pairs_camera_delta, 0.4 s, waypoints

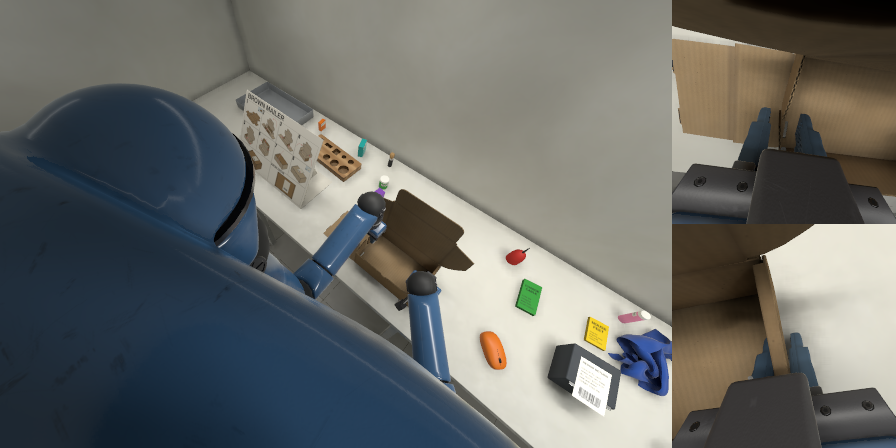R 299 212 879, 34 23 91, 72 56 -41, 16. L 117 41 909, 9 41 91, 71 61 -35, 30. Base. Camera 890, 0 -50 -87

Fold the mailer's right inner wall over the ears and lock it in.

R: position x=+1 y=+8 z=+8 rotation rx=-0.6 ry=+2.6 rz=-1.4 grip=-9 | L: position x=-60 y=-52 z=+30 rotation rx=-5.1 ry=-4.3 rz=+2.5 grip=-24 | base forward=+1 left=+0 turn_left=+0.0
